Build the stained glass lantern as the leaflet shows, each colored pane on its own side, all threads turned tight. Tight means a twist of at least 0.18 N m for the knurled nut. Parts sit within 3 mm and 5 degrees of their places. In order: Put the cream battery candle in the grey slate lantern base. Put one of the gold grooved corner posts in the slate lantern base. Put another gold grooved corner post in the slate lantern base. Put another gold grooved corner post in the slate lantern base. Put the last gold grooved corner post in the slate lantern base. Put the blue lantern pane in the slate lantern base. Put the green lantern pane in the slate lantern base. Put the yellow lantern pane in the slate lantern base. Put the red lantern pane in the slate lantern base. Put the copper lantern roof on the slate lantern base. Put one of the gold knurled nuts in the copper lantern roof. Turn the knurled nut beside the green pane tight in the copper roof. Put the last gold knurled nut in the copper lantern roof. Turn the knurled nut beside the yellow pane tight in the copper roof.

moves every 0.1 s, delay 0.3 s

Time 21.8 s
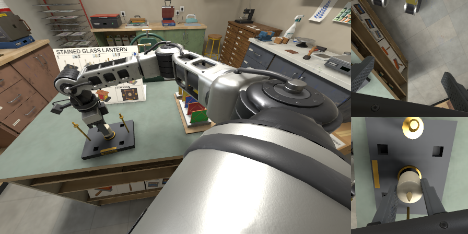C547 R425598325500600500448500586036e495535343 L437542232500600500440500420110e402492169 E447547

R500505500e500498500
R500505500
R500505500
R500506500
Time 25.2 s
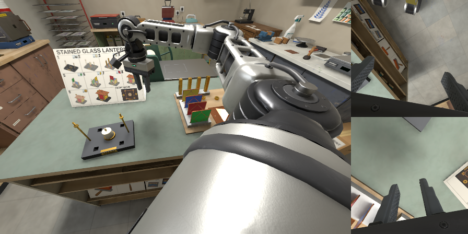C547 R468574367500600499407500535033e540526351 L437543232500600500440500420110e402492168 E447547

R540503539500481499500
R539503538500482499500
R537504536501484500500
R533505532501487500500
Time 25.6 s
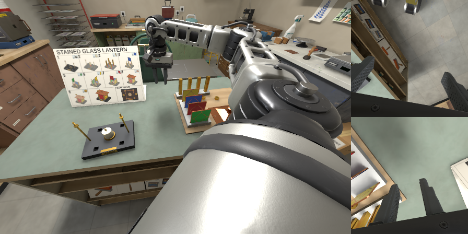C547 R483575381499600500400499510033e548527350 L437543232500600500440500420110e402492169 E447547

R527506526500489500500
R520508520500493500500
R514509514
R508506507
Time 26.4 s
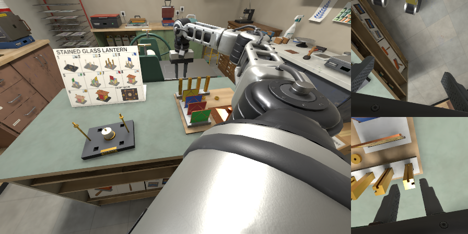C547 R505580403500600500402499480033e553529348 L437543232500600500440500420110e402492169 E447547

R499507501
R499514502
R499517501
R500516500
R500514500
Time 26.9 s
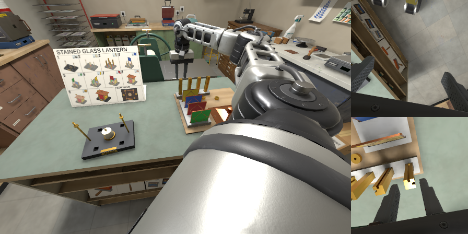C547 R505581403500600500402500481033e553529349 L437543232500600500440500420110e402492169 E447547

R500511500
R500506500
hold
hold
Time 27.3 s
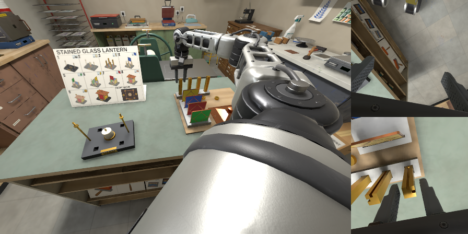C547 R505588403500600500402500481033e552531349 L437543232500600500440500420110e402492169 E447547

R500500500500500500467
hold
hold
hold
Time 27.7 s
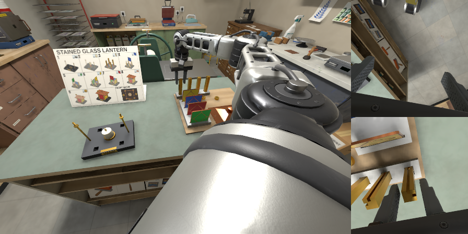C547 R505589403500600500402500480033e552531349 L437543232500600500440500420110e402492169 E447547

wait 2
R500490500
R498479499
R489475494500504500500
R479477488500509500500e493491501
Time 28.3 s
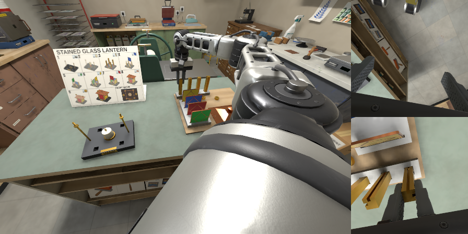C547 R505589403500600500402500480017e552531349 L437543232500600500440500420110e402492169 E447547

R468481481500516500500
R460485475500523500500
R457489471500528499500
R456490470500531500500
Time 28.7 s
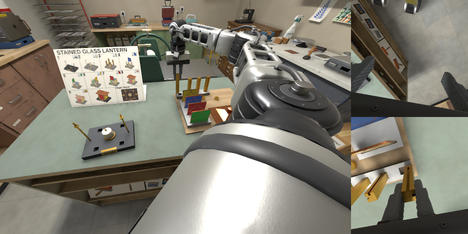C547 R499580400500600500401500490017e551529349 L437543232500600500440500420110e402493169 E447547

R458491470500532500500
R460492470500533500500
R462493470500534500500e478495502
R464493470500534501500e480493501
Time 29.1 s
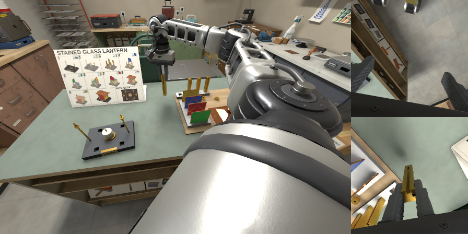C547 R481575387500600500405500531017e544528351 L437544232500600500440500420110e402493169 E447547

R467493470500533501500
R468493469500533500500
R468493469500534500500
R469494469500534500500
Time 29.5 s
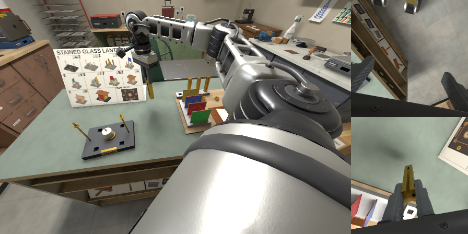C547 R465571374500600500431500572017e534525352 L437543232500600500440500420110e402492169 E447547

R471494469500533500500
R472494468500533500500
R472493467500534501500
R472493466500534501500
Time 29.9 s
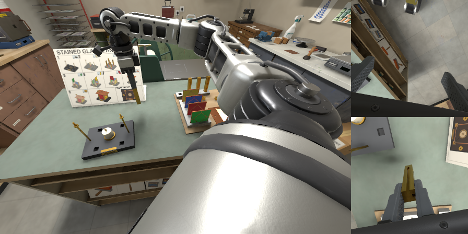C547 R450568359500600500479500598017e521523351 L437543232500600500440500420110e402492169 E447547

R472494465500533500500
R473494464500533500500e470490490
R473494462500534500500
R473495461500534500500
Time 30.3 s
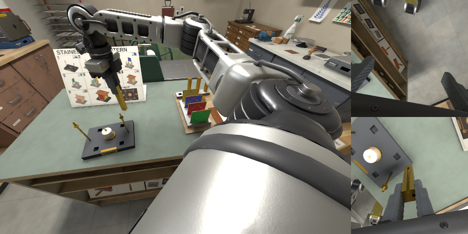C547 R440566347500600500523500597017e513522350 L437543232500600500440500420110e402492169 E447547

R473499458500533500500
R474504456500532501500
R476513458500530501500
R480521463500527500500
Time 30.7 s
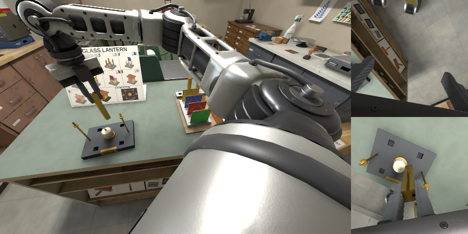C547 R428563330500600500566500575017e500518345 L437542232500600500440500420110e402492169 E447547

R486527473500524500500
R491529483500520500500
R496526492500511500500
R499521497500504500500
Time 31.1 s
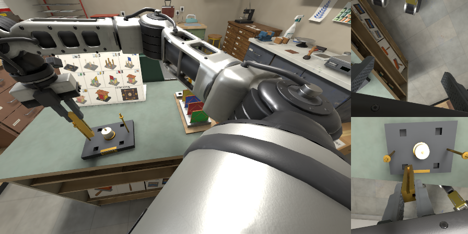C547 R418570313500600500591500541017e488519338 L437542232500600500440500420110e402492169 E447547

R500512499
hold
hold
hold
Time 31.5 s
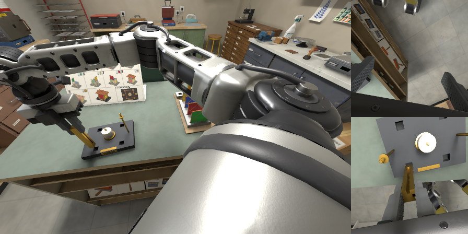C547 R417581310500600500596500527017e484524336 L437542232500600500440500420110e402492169 E447547

R500501500
R500503500
R500505500
R500505500
R500505499
R501505499
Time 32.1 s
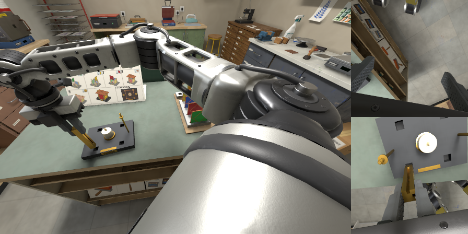C547 R417581310500600500596500528017e484525336 L437542232500600500440500420110e402492169 E447547

R501505500
R500505501
R500505500
R500505500
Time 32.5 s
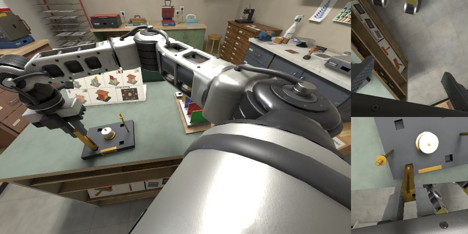C547 R417584309500600500596500528017e484526336 L437542232500600500440500420110e402492169 E447547

R500505500
R500505500
R500505500
R500505500
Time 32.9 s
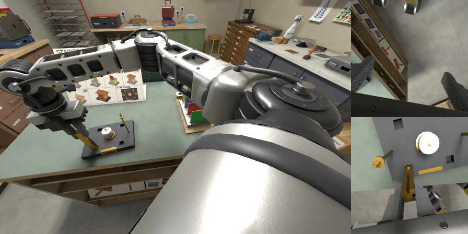C547 R417586310500600500596500528017e484527336 L437542232500600500440500420110e402492169 E447547

R500505500
R500505500
R500504500500500500512
hold
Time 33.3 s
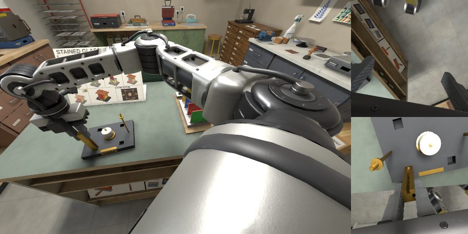C547 R417589310500600500596500528017e484528336 L437542232500600500440500420110e402492169 E447547

hold
hold
hold
hold
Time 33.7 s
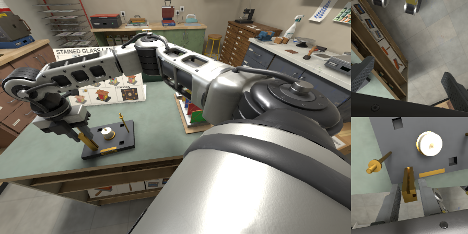C547 R417590310500600500596500528029e484529336 L437542232500600500440500420110e402492169 E447547

R500490500
R501479500
R504470504
R510469510500500500503
R521474520
R531482529
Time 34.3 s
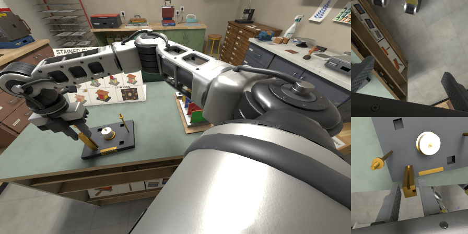C547 R417586310500600500596500528029e484527336 L437542232500600500440500420110e402492169 E447547

R537489535499501500500
R539494537
R540498537500501499500
R539500537
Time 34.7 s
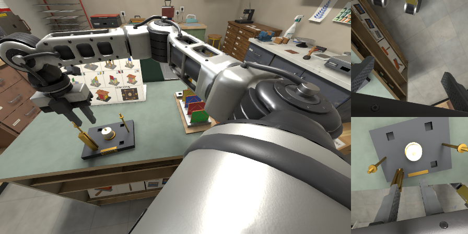C547 R425575318500600500596500528032e494522342 L437542232500600500440500420110e402492169 E447547

R539501537500501500500e543499510
R539502537500502500500
R540502536
R540502536500501499500
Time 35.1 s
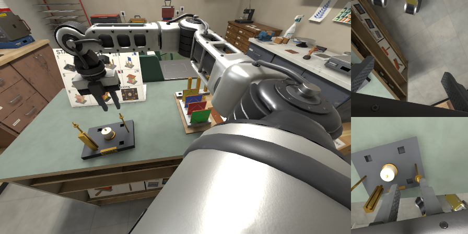C547 R444573336500600500596500526032e518522351 L437542232500600500440500420110e402492169 E447547

R539501537
R539501537500501500500
R539501537
R539501537500502499500
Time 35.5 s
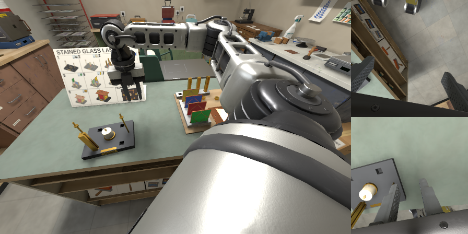C547 R461574351500600500597500524032e535524352 L437543232500600500440500420110e402492169 E447547

R539501537500503499500
R539502537501503500500
R540502537501502500500
R540501537
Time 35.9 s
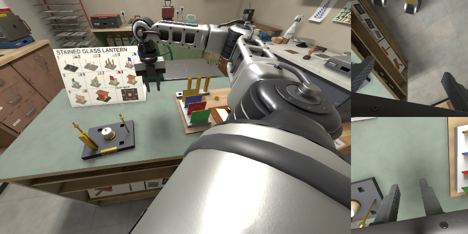C547 R476575365500600500597500523032e546526350 L437543232500600500440500420110e402492169 E447547

R539501537
R538502536
R538503535
R536503534
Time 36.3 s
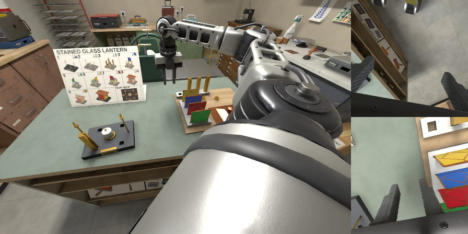C547 R493575381500600500598500520032e556527347 L437543232500600500440500420110e402492169 E447547

R531504530
R526505525
R519507518
R514509513
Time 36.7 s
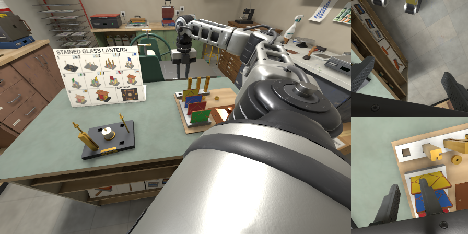C547 R511577398500600500598500520032e560528346 L437543232500600500440500420110e402492169 E447547

R507506507e499497501 Le500500501
hold
hold
hold
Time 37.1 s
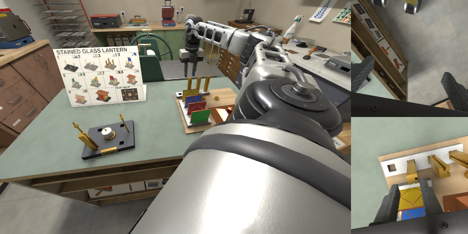C547 R518579405500600500598500520032e560529346 L437543232500600500440500420110e402492169 E447547

R500508501
R501514501
R501517500
R500517500
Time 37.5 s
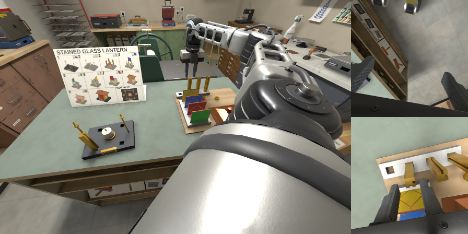C547 R519580406500600500598500520032e560528346 L437543232500600500440500420110e402492169 E447547

R500514500
R500511500
R500506500
hold
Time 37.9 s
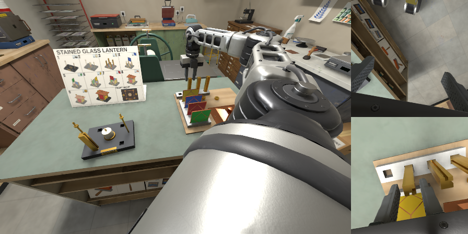C547 R519586406500600500598500520032e559529346 L437543232500600500440500420110e402492169 E447547

hold
R500500500500501500467
hold
hold
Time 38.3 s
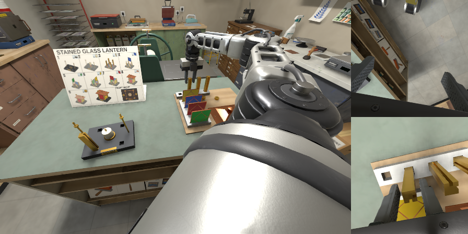C547 R519589406500600500598500520032e559530346 L437543232500600500440500420110e402492169 E447547

hold
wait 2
R500489500
R498479499
R489476493
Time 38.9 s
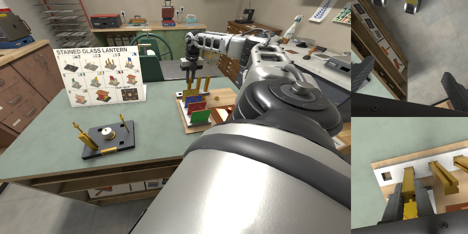C547 R519589406500600500598500519018e559530346 L437543232500600500440500420110e402492169 E447547

R479479486500499500500
R467484479
R460490474
R456494471499499500500
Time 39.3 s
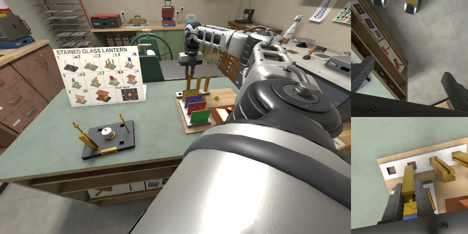C547 R516582404500600501598500519018e559529346 L437543232500600500440500420110e402492169 E447547

R455495470
R454497470500499500500
R455497470500499500500e478494506
R455497470
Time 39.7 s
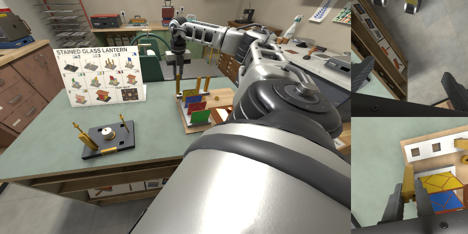C547 R499577393500600500598500521018e556528347 L437543232500600500440500420110e402492169 E447547

R455497470500499501500
R455498470500498500500
R455498471
R454497470500499500500
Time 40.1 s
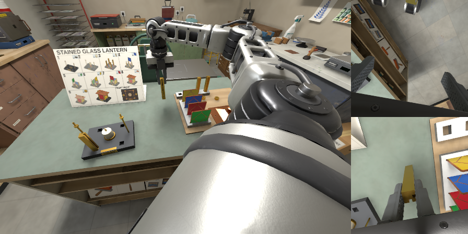C547 R479576380500600500598500522018e547526350 L437543232500600500440500420110e402492169 E447547

R455497470500499501500
R455497470500497501500
R455498471500496500500e458495496
R455498470e458495493
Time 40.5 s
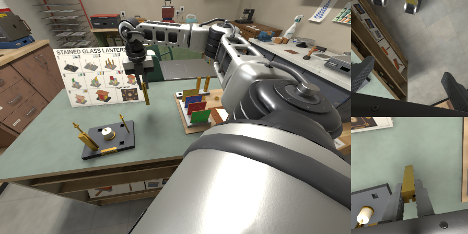C547 R460575367500600500597499524018e532525352 L437543232500600500440500420110e402492169 E447547

R455498470e457495490
R455498470
R455498471
R457501472
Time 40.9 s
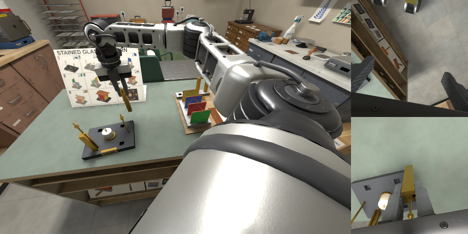C547 R440575354501600500596499527018e515523350 L437543232500600500440500420110e402492169 E447547

R459504473
R464508476
R471512481
R481514488
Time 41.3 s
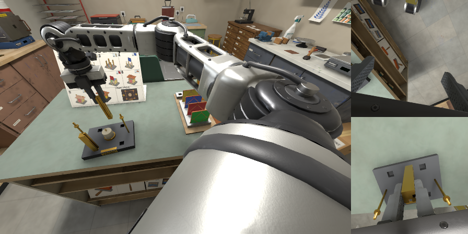C547 R419575340501600500596499527018e491523341 L437543232500600500440500420110e402492169 E447547

R489515493
R495510497
hold
hold
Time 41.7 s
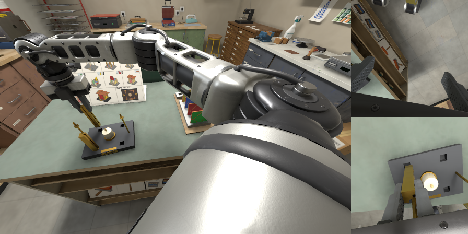C547 R411580334501600500596499527018e483525335 L437543232500600500440500420110e402492169 E447547

hold
R500501500
R500503500
R501505500
R501505500
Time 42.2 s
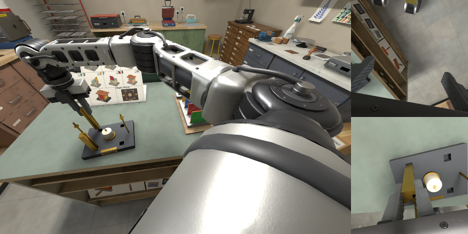C547 R410582334500600500596500527018e482527334 L437543232500600500440500420110e402492169 E447547

R500505500
R500505500
R500505500
R500505501
